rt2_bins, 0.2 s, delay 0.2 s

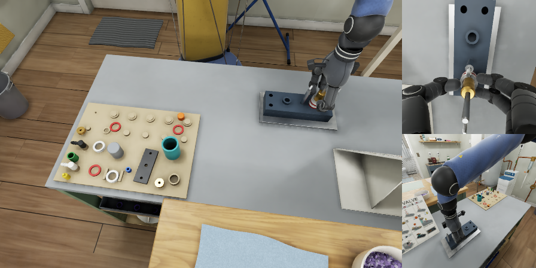R 856 121 79, 4 -1 -100, -92 39 -4, 28, tips 0 -27 159, 15 23 160, -15 23 160. Base. Camera 1214 -357 704, -47 11 -88, 26 96 -2

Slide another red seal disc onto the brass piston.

0 128 128 146 128 128 129 192 128 128 128 128 128 128 128 129 128 128 128 128
